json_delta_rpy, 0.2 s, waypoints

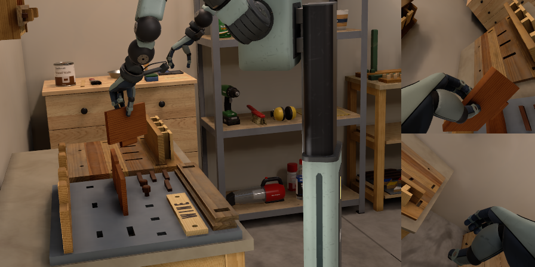R 468 -351 274, 1 0 -100, 98 18 1, 50, tips 13 8 105, 18 71 106, 3 71 105, -10 72 102. L 408 314 224, 1 0 -100, -91 42 0, 7, tips 13 -29 104, 20 -49 105, 6 -49 105, -8 -36 47. Base. Camera -289 1819 540, 29 -93 -23, -96 -29 -5

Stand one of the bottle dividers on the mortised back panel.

{"right": {"position": {"x": 0.1, "y": 0.1, "z": 0.0}, "rotation": {"roll": 0.1, "pitch": 0.0, "yaw": 0.0}, "thumb": {"thumb_x": 0.1, "thumb_y": -0.1, "thumb_z": 0.0}, "index": {"index_x": 0.0, "index_y": -0.1, "index_z": 0.0}, "middle": {"middle_x": -0.1, "middle_y": -0.8, "middle_z": 0.0}}, "left": {"position": {"x": 19.8, "y": -47.0, "z": 0.6}, "rotation": {"roll": -0.3, "pitch": -0.4, "yaw": -7.0}, "grip": 0.00, "thumb": {"thumb_x": 2.0, "thumb_y": -15.0, "thumb_z": -5.0}, "index": {"index_x": -1.7, "index_y": 7.6, "index_z": -2.7}, "middle": {"middle_x": -0.6, "middle_y": 6.3, "middle_z": -3.0}, "ring": {"ring_x": 0.0, "ring_y": 0.4, "ring_z": 0.4}}, "base": {"forward": -0.1, "left": -0.1, "turn_left": 0.0}}
